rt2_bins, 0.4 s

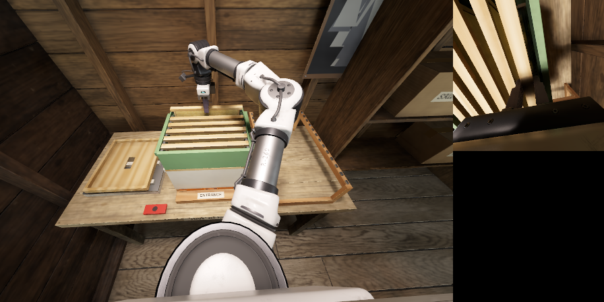R 854 54 338, 0 0 -100, 100 -1 0, 21. Base. Camera 248 -4 733, 65 -4 -76, -5 -100 0

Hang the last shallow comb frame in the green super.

0 128 127 126 130 128 130 255 128 128 128
